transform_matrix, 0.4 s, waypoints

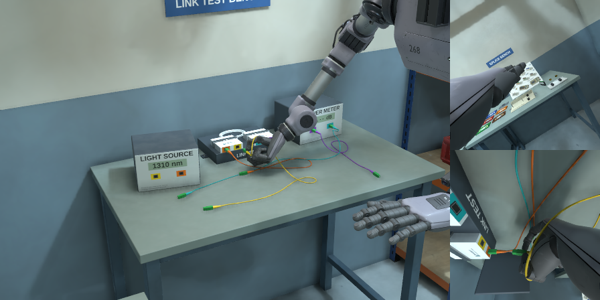R 279 -580 68, 88 -48 -3, 15 33 -93, 0, tips 15 37 108, 22 56 109, 5 45 64, -12 43 56, -28 40 51. L 384 248 226, 51 -15 -85, -85 5 -52, 29, tips 56 -104 74, 30 -143 97, 5 -153 102, -20 -145 97, -44 -122 85. Base. Camera 980 888 789, -36 -84 -40, -91 41 -3
right matrix: -0.459 0.151 0.876 0.279 -0.813 0.327 -0.482 -0.580 -0.359 -0.933 -0.027 0.068; gripper: 0.000; thumb: 0.015 0.037 0.108; index: 0.022 0.056 0.109; middle: 0.005 0.045 0.064; ring: -0.012 0.043 0.056; little: -0.028 0.040 0.051
left matrix: -0.119 -0.850 0.513 0.384 -0.988 0.048 -0.149 0.248 0.102 -0.524 -0.845 0.226; gripper: 0.029; thumb: 0.056 -0.104 0.074; index: 0.030 -0.143 0.097; middle: 0.005 -0.153 0.102; ring: -0.020 -0.145 0.097; little: -0.044 -0.122 0.085
base: 0.000 0.000 0.000

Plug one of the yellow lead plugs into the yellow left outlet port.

right matrix: -0.434 0.081 0.897 0.274 -0.853 0.283 -0.438 -0.603 -0.289 -0.956 -0.053 0.058; thumb: 0.016 0.041 0.106; index: 0.022 0.052 0.107; middle: 0.005 0.045 0.063; little: -0.028 0.041 0.051
left matrix: -0.120 -0.850 0.513 0.385 -0.988 0.051 -0.147 0.249 0.099 -0.525 -0.846 0.226; thumb: 0.055 -0.104 0.074
